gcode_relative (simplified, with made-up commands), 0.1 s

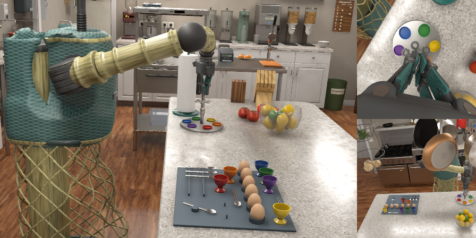R 577 275 188, -2 2 -100, 84 55 -1, 6. Base. Camera 751 -1898 665, -13 95 -28, 99 15 4

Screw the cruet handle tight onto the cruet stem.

G91 G1 X-0.4 Y-0.2 Z-0.1 A-0.7 B0.3 C-11.6 S0.0
